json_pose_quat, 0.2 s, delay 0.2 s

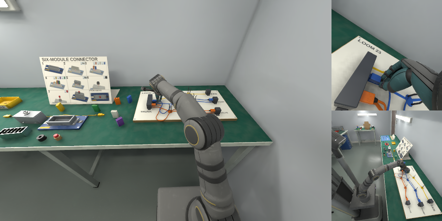R 613 186 43, 5 14 -99, 95 -30 0, 5, tips 12 29 105, 18 47 105, 3 47 106. Base. Camera 24 156 475, 75 -2 -66, -3 -100 0
{"arm": {"position": [0.613, 0.186, 0.043], "rotation": [0.044, -0.805, -0.588, -0.061], "gripper": 0.005, "thumb": [0.012, 0.029, 0.105], "index": [0.018, 0.047, 0.105], "middle": [0.003, 0.047, 0.106]}, "base": [0.000, 0.000, 0.000]}

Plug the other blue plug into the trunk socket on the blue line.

{"arm": {"position": [0.613, 0.200, 0.043], "rotation": [0.045, -0.805, -0.589, -0.061], "gripper": 0.000, "thumb": [0.013, 0.034, 0.103], "index": [0.017, 0.041, 0.104], "middle": [0.004, 0.039, 0.104]}}
